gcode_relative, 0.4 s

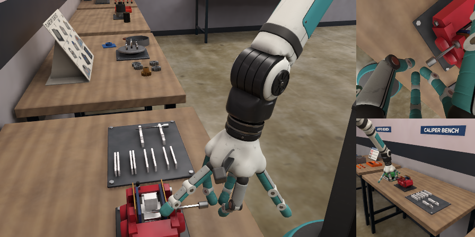R 709 -222 88, 15 -13 -98, -66 -75 0, 15, tips 0 -15 146, 113 -37 129, 9 13 146, -9 13 147, -112 -36 130. Base. Camera 1119 2 499, -70 -55 -45, -61 79 -1

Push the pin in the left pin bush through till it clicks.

G91 G1 X0.0 Y0.0 Z0.0 A0.0 B0.0 C0.0 S2.0
M100 (thumb) 0.0 6.4 0.1
M100 (middle) -3.7 -5.2 0.4
M100 (ring) 3.2 -4.7 0.4
